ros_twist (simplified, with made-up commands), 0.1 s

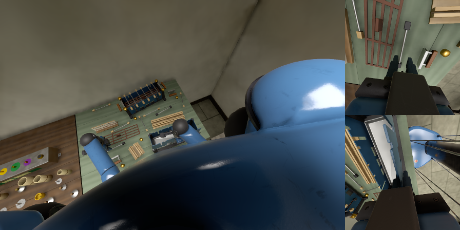R 239 -131 194, 0 3 -100, -100 7 0, 7. L 418 328 76, 0 -1 -100, -100 -7 0, 25. Base. Camera 86 -26 930, 39 -18 -90, -42 -91 0

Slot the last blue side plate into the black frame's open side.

right_twist: {linear: {x: 0.003, y: -0.007, z: -0.013}, angular: {x: 0.00, y: 0.00, z: 0.00}}
right_gripper: {position: 0.000}
left_twist: {linear: {x: 0.000, y: 0.000, z: 0.000}, angular: {x: 0.00, y: 0.00, z: 0.00}}
left_gripper: {position: 0.025}
cmd_vel: {linear: {x: 0.000, y: 0.000}, angular: {z: 0.00}}
